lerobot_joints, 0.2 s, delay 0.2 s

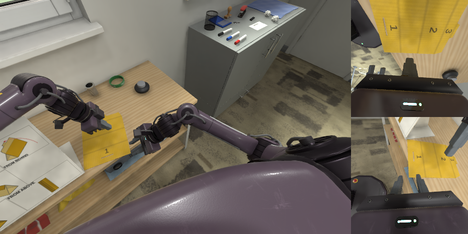R joints 15 29 -38 111 -60 -28 18, 400 47 72, 17 70 -69, 97 2 25, 36. L joints 75 42 -82 90 -73 -1 45, 519 125 106, 3 -30 -95, 100 -2 4, 0. Torso joints 711. Base. Camera 122 -26 649, 51 -21 -83, -38 -93 0
{"right_j1.pos": 15.2, "right_j2.pos": 28.5, "right_j3.pos": -37.9, "right_j4.pos": 110.6, "right_j5.pos": -60.1, "right_j6.pos": -28.2, "right_j7.pos": 18.3, "right_grip.pos": 33, "left_j1.pos": 75.3, "left_j2.pos": 41.5, "left_j3.pos": -82.4, "left_j4.pos": 90.2, "left_j5.pos": -73.5, "left_j6.pos": -0.7, "left_j7.pos": 44.7, "left_grip.pos": 0, "t1.pos": 710.6, "forward.pos": 0.0, "left.pos": 0.0, "turn_left.pos": 0.0}

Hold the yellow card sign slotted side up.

{"right_j1.pos": 15.5, "right_j2.pos": 27.7, "right_j3.pos": -38.1, "right_j4.pos": 109.8, "right_j5.pos": -60.4, "right_j6.pos": -28.3, "right_j7.pos": 19.3, "right_grip.pos": 33, "left_j1.pos": 75.8, "left_j2.pos": 40.9, "left_j3.pos": -83.0, "left_j4.pos": 89.3, "left_j5.pos": -73.9, "left_j6.pos": -0.5, "left_j7.pos": 46.0, "left_grip.pos": 0, "t1.pos": 710.6, "forward.pos": -0.2, "left.pos": 0.2, "turn_left.pos": 0.0}
